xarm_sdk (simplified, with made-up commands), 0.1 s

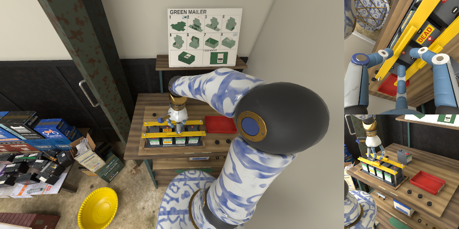R 399 108 1030, -1 -1 -100, 100 4 -1, 36, tips 0 -26 146, 22 13 146, -22 13 146. Base. Camera 19 148 1549, 67 -3 -74, -4 -100 0
arm.set_servo_cartesian([398.5, 107.7, 1030.4, -179.4, 0.7, 92.3])
arm.set_gripper_position(213)
arm.move_thumb(0.0, -26.1, 146.4)
arm.move_index(22.4, 13.2, 146.3)
arm.move_middle(-22.2, 12.5, 146.2)
base.move(0.0, 0.0, 0.0)

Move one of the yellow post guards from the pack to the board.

arm.set_servo_cartesian([399.1, 123.9, 1022.2, -179.5, 0.2, 90.3])
arm.set_gripper_position(212)
arm.move_thumb(0.0, -25.6, 146.5)
arm.move_index(22.5, 13.1, 146.3)
arm.move_middle(-22.2, 12.7, 146.2)
base.move(-0.1, 0.1, 0.0)
